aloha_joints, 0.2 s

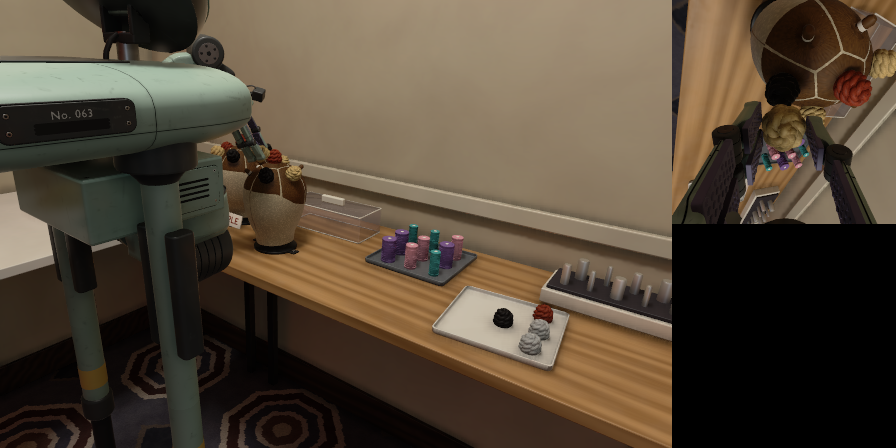R joints -96 99 45 111 65 98 42, 584 206 294, 46 -14 -88, 84 39 38, 38. Torso joints 581. Base. Camera -214 -633 518, 75 56 -34, 61 -79 3
[-1.681, 1.736, 0.785, 1.945, 1.140, 1.710, 0.734, 0.32, 0.581, 0.000, 0.000, 0.000]

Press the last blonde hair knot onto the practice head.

[-1.737, 1.653, 0.785, 1.890, 1.181, 1.712, 0.854, 0.24, 0.580, 0.000, 0.000, 0.000]
